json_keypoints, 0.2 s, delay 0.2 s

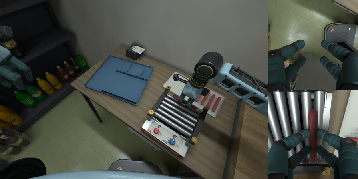R 425 -207 867, 0 0 -100, 85 -52 0, 10, tips 19 -12 131, 19 14 130, -19 13 131, -19 -12 131. L 330 384 1069, 0 -1 -100, -13 -99 1, 28, tips 19 22 131, 19 -22 131, -19 -22 131, -19 22 131. Base. Camera 126 7 1345, 58 5 -81, 8 -100 0
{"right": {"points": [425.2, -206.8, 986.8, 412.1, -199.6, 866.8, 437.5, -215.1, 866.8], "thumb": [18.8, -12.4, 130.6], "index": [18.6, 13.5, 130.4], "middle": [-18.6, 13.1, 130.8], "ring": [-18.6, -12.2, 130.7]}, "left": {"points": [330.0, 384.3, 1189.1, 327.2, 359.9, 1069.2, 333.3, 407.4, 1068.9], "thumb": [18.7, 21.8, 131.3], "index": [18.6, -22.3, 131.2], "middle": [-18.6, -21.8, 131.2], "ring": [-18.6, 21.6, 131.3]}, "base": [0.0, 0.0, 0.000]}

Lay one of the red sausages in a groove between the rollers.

{"right": {"points": [424.4, -206.8, 981.1, 415.3, -201.5, 861.1, 432.5, -211.8, 861.0], "thumb": [18.8, -7.4, 128.8], "index": [18.6, 7.4, 127.9], "middle": [-18.6, 4.1, 127.5], "ring": [-18.6, -4.3, 127.8]}, "left": {"points": [329.8, 384.2, 1189.1, 326.9, 359.6, 1069.3, 333.1, 407.5, 1069.0], "index": [18.6, -23.3, 131.2], "middle": [-18.6, -21.9, 131.3], "ring": [-18.6, 21.1, 131.3]}, "base": [-0.1, -0.1, 0.000]}
